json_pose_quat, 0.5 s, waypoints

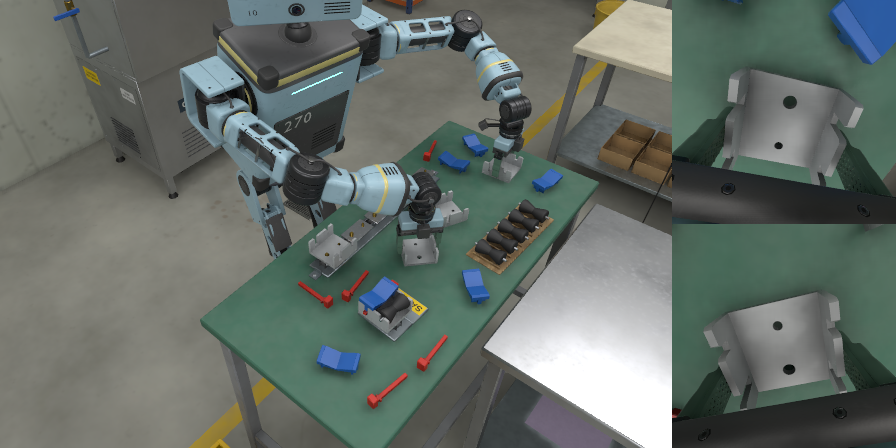R 500 44 23, 0 0 -100, 55 84 0, 91. L 420 510 24, 0 0 -100, -23 97 0, 91. Base. Camera 1202 -788 1150, -57 44 -69, 63 77 -3
{"right": {"position": [0.500, 0.044, 0.023], "rotation": [0.000, -0.286, -0.958, -0.001], "gripper": 0.091}, "left": {"position": [0.420, 0.510, 0.024], "rotation": [0.000, -0.117, 0.993, -0.001], "gripper": 0.091}, "base": [0.000, 0.000, 0.000]}

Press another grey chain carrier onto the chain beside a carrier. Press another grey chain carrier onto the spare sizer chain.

{"right": {"position": [0.454, 0.016, 0.118], "rotation": [0.001, -0.403, -0.915, 0.002], "gripper": 0.080}, "left": {"position": [0.380, 0.427, 0.118], "rotation": [0.004, -0.360, 0.933, 0.000], "gripper": 0.080}}
